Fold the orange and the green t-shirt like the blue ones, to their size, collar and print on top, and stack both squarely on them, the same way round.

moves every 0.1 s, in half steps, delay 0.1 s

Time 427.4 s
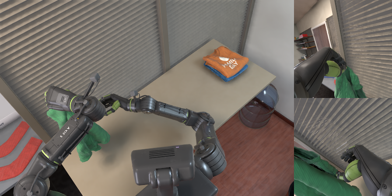C553 R419747426411517458457500590043t515518624i521576626m504575625r487576622l473578609e536781418 L397687403455568558582557498000t517453622i518441626m504448624r487450622l472448609e394689316

R468506480
R473506478499502502500
R476506476e474510490
R476506474
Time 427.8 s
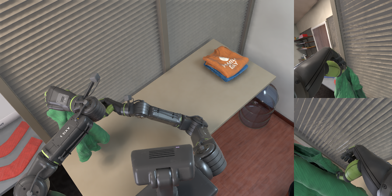C553 R412748423410514458457500590043t515518624i521576626m504575625r487576622l473578609e529785415 L397687403455568558582557498000t517453622i518441626m504448624r487450622l472448609e394689316

R476502474
R478502475
R480502476
R481502478
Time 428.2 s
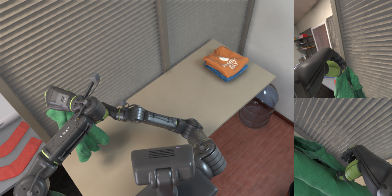C553 R407750419410514458458500591043t515518624i521576626m504575625r487576622l473578609e523787413 L397687403455568558582557498000t517453622i518441626m504448624r487450622l472448609e394689316

R487502482
R490500485
R495498490
R496498493
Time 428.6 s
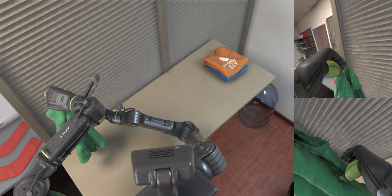C553 R403751414410514458458500591043t515518624i521576626m504575625r487576622l473578609e519789411 L397687403455568558582557498000t517453622i518441626m504448624r487450622l472448609e394689316

hold
hold
hold
hold
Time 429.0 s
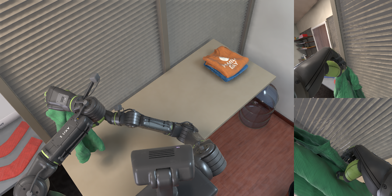C553 R402751414410514458458500591043t515518624i521576626m504575625r487576622l473578609e518789410 L397687403455568558582557498000t517453622i518441626m504448624r487450622l472448609e394689316

hold
Rt500503500i500497500m500497500r500497500l499497500
Rt500504500m500499500r500494500l499494500
Rt500502500m500498500r500497500l500498500
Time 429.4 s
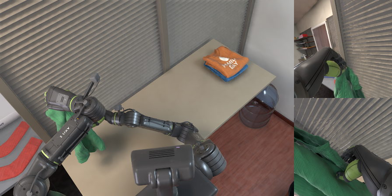C553 R402751414410514458458500591042t515518624i521576626m504575625r487576622l473578609e518789411 L397687403455568558582557498000t517453622i518441626m504448624r487450622l472448609e394689316

Rt500504500i500497500r500495500l500495500
Rt500502500m500498500r500499500l500499500
Rt500505499i500497499r500496500l500496500
Rt501512497i500493498m500496499r500496500l500496500
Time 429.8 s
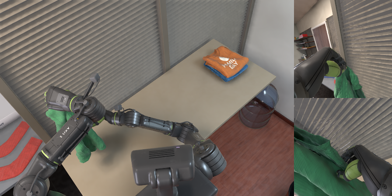C553 R402751414410514458458500591034t515523624i521571625m504573625r487570622l472572609e518789410 L397687403455568558582557498000t517453622i518441626m504448624r487450622l472448609e394689316

R501498496t502521494i500489497m500494498
R499498496t502523493i500488497m500493498
R497498495t502518494i500490498m500493499r500497500l500498500
R497498495t501511496i500492498m500494499r500496500l500496500
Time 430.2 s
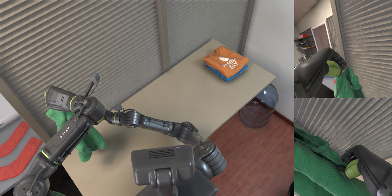C553 R402751414410514458458500591006t517542619i521560622m504566623r487566622l472568609e518789410 L397687403455568558582557498000t517453622i518441626m504448624r487450622l472448609e394689316

R497498495i499492498m500495499r500495500l500495500
R497498495t500508497m500496500r500496500l500495500
Rt500506498i499492498r500497500
Rt500504500i500493499r500497500l500497500
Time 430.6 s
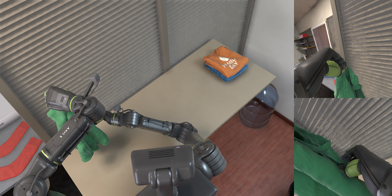C553 R401751413410514458458500591000t517545619i520559623m504560623r487561622l472563609e517789410 L397687403455568558582557498000t517453622i518441626m504448624r487450622l472448609e394689316

R501498498t500504499r500497500l500497500
Ri500492498m500498500r500497500l500497500
R499498496t500504499i500493498
Ri500493498m500498500r500498500l500498500
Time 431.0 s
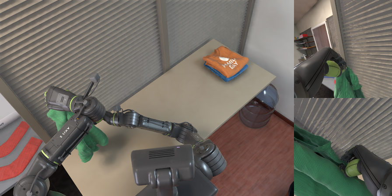C553 R401751413410514458458500591000t516545620i521558624m504559624r487557622l473559609e517789410 L397687403455568558582557498000t517453622i518441626m504448624r487450622l472448609e394689316

Rt501510496i500490497m500496499
Rt501513495i499488496m500496499r500498500
Rt502517492i499486495m500495498l500499500
Rt502518492i499485494m501495498l500498500
